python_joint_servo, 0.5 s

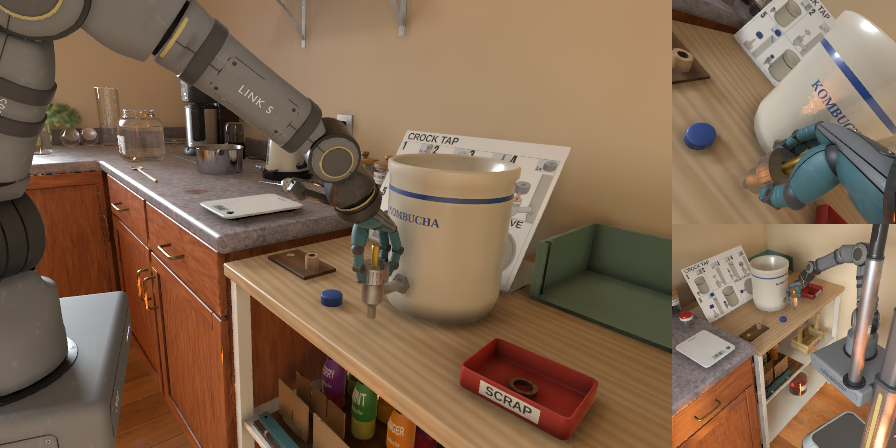R joints 41 21 42 110 5 21 -31, 529 19 953, 0 -1 -100, 93 36 -1, 38, tips 12 14 104, 20 64 105, 4 64 105. Torso joints 535. Base. Camera 257 -520 1203, 35 89 -28, 93 -35 3
arm.servo_j([0.720, 0.368, 0.727, 1.914, 0.084, 0.365, -0.543])
arm.gripper.move(0.038)
arm.move_thumb(0.012, 0.014, 0.104)
arm.move_index(0.020, 0.064, 0.105)
arm.move_middle(0.004, 0.064, 0.105)
torso.move(0.535)
base.move(0.000, 0.000, 0.000)

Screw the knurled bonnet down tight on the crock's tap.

arm.servo_j([-0.281, 0.266, -0.160, 1.945, -0.684, 0.466, 1.109])
arm.gripper.move(0.023)
arm.move_thumb(0.015, 0.040, 0.098)
arm.move_index(0.019, 0.050, 0.102)
arm.move_middle(0.004, 0.051, 0.101)
